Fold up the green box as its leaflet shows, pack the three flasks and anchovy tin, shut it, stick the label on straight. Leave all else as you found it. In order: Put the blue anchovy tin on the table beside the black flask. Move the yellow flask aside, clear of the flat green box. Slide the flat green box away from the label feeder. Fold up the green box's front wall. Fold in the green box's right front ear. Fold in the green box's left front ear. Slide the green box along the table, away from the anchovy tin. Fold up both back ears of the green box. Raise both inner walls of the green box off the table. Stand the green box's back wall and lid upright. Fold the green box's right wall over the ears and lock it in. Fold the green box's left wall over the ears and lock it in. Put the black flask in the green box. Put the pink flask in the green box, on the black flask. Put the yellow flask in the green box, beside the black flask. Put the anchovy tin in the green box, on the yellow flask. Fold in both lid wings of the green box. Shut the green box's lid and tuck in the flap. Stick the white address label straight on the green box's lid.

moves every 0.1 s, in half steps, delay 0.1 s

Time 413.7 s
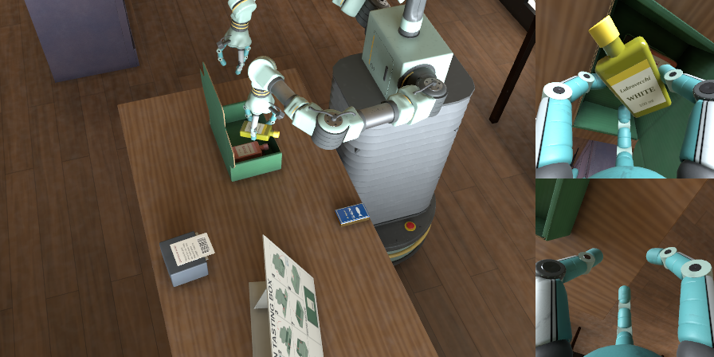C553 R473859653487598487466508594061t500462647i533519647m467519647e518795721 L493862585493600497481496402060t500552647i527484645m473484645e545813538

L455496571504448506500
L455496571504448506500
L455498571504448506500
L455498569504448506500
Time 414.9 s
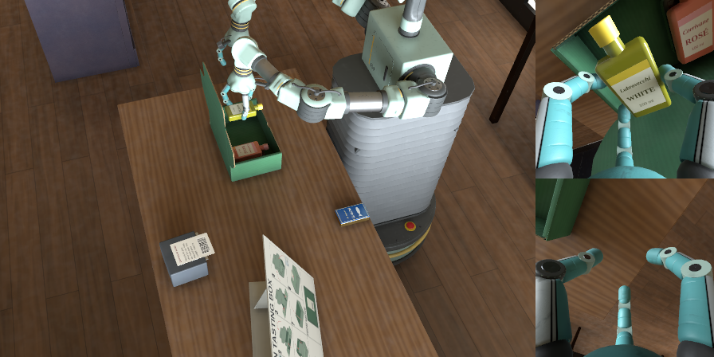C553 R473859653487598487466508594061t500462647i533519647m467519647e518795721 L479862605490599496532500405060t500552647i527484645m473484645e538814561

L498512500
L488542497
L480574497
L480594497
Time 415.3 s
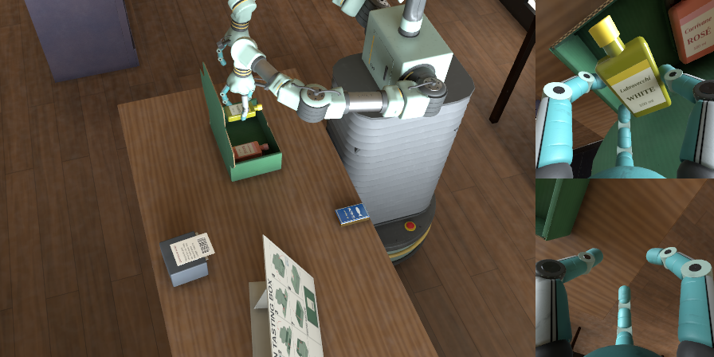C553 R473859653487598487466508594061t500462647i533519647m467519647e518795721 L478864605490599496532500405060t500552647i527484645m473484645e537816562

L486600497
L494596500
L500586498
L504572500
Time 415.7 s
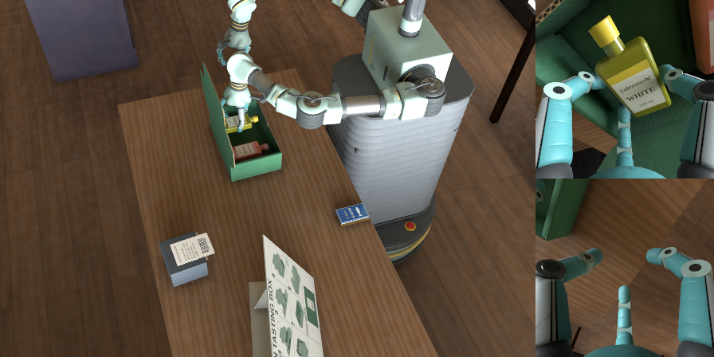C553 R473859653487598487466508594061t500462647i533519647m467519647e518795721 L475880605490599496532500405060t500552647i527484645m473484645e537826564

L504552498
L504530498
hold
hold
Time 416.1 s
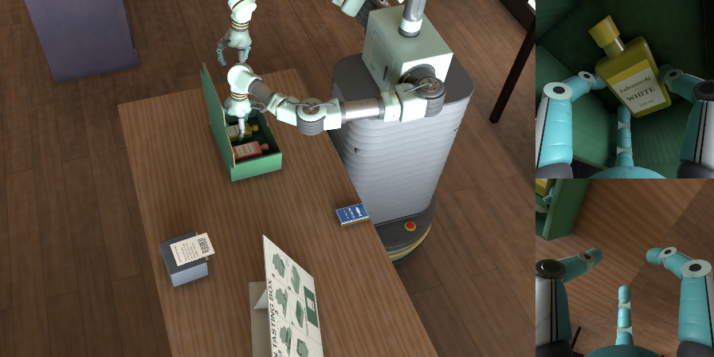C553 R473859653487598487466508594061t500462647i533519647m467519647e518795721 L475890605490599496532500405060t500552647i527484645m473484645e537832564

hold
Lt500487499i497505499m504506499
Lt500499500i500500501m501500500
Lt500502500i501499500m499499500
Lt500503500i503499500m497499500
Lt500503500i504499500m496499500
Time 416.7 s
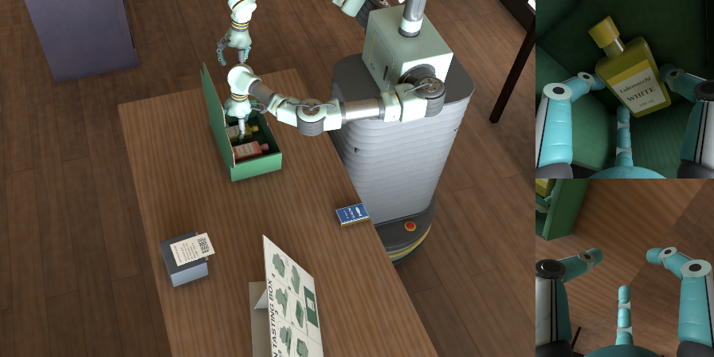C553 R473859653487598487466508594061t500462647i533519647m467519647e518795721 L475890605490599496532500405063t500554647i527482645m473482646e537833564

Lt500507500i513495501m487495501
Lt500507500i518492501m483492501
Lt500503500i515493501
Lt500498500
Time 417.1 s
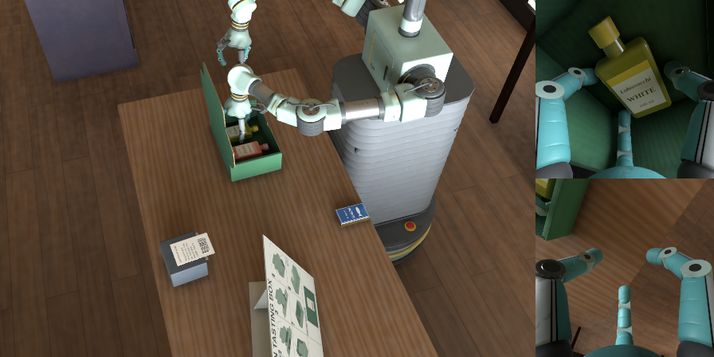C553 R473859653487598487466508594061t500462647i533519647m467519647e518795721 L475891605490599496532500405086t500561647i540477647m460477647e537833564

Lt500494500i504498500
Lt500493500
Li502498500
hold
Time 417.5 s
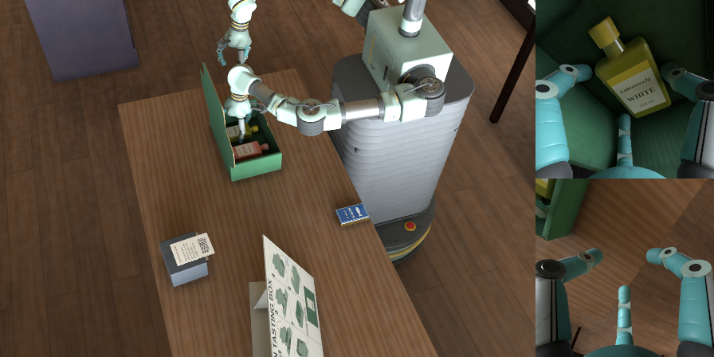C553 R473859653487598487466508594061t500462647i533519647m467519647e518795721 L475891605490599496532500405090t500555647i545474647m455474647e537833564

Li502499500
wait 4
L504498496
hold
hold
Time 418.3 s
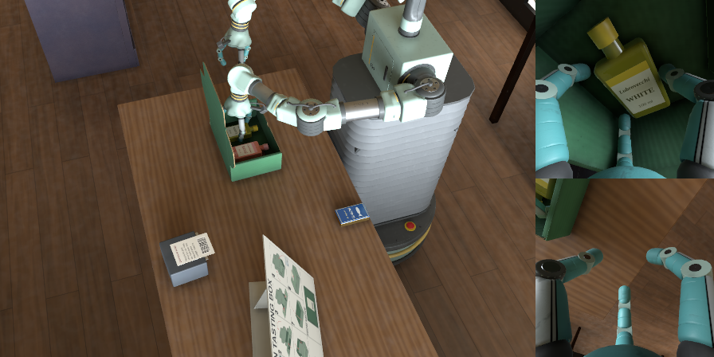C553 R473859653487598487466508594061t500462647i533519647m467519647e518795721 L475891605490599496532500405090t500553647i547473647m455474647e537833564

hold
Li500500501
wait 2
L504470498t500506500i505497500m494497500
L504440498i506497499
L506410500t500505500
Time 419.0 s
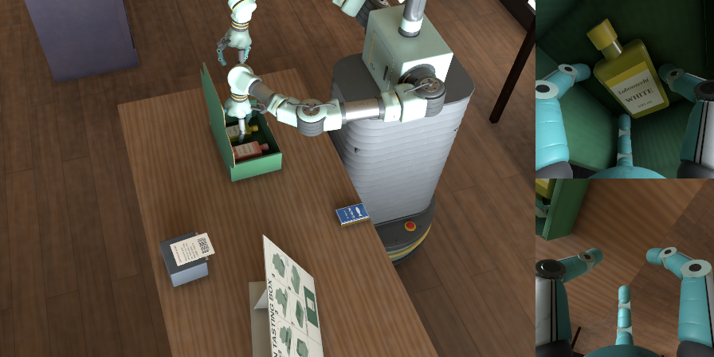C553 R473859653487598487466508594061t500462647i533519647m467519647e518795721 L475890604490599496532500405092t500554647i547472647m454473647e537832564

L510398501i502499500m498499500e496442502
L520396497e501440492
L531400490i499501500e503446480
L548412475
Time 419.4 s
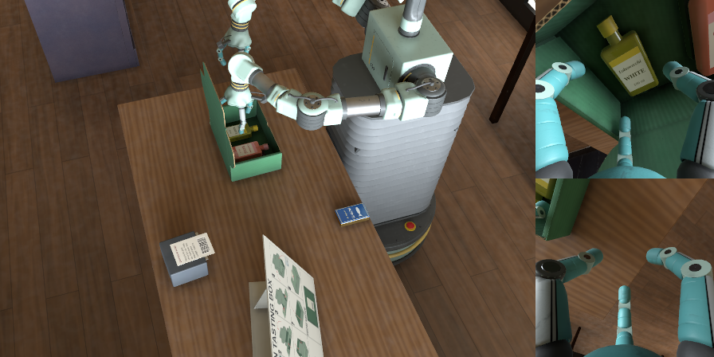C553 R473859653487598487466508594061t500462647i533519647m467519647e518795721 L476874605490599496532500405102t500559647i552470647m449471647e537821562

L565428459
L583450438
L594470421
L601486407
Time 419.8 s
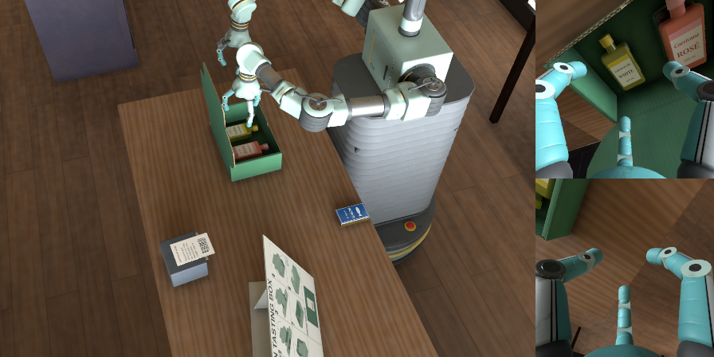C553 R473859653487598487466508594061t500462647i533519647m467519647e518795721 L484864600489599496532500405101t500559647i551471647m449471647e540817552

L606496400
L608500398500502498500
L608500398
L608500398
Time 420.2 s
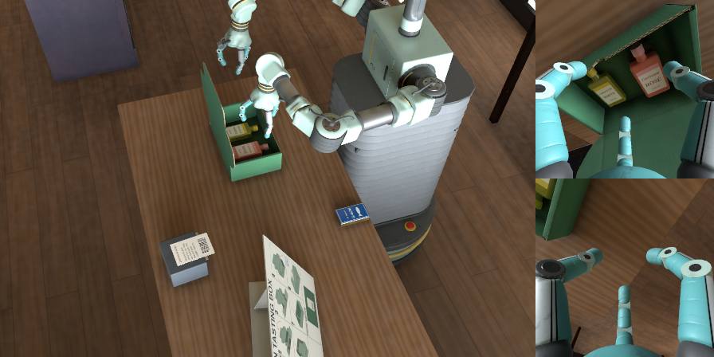C553 R473859653487598487466508594061t500462647i533519647m467519647e518795721 L500863585489599496532500405101t500559647i551471647m449471647e548818532

L608498398
L608498398
L608498398
L608500398
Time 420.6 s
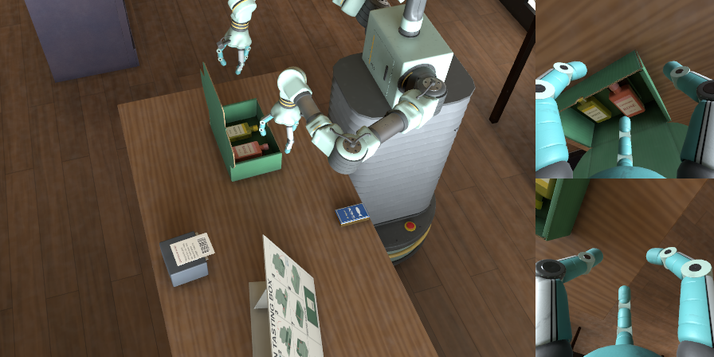C553 R473859653487598487466508594061t500462647i533519647m467519647e518795721 L516863569489599496531500405101t500559647i551471647m449471647e561819515

L608500398
L608500400500502500500
L608500400
L606498400
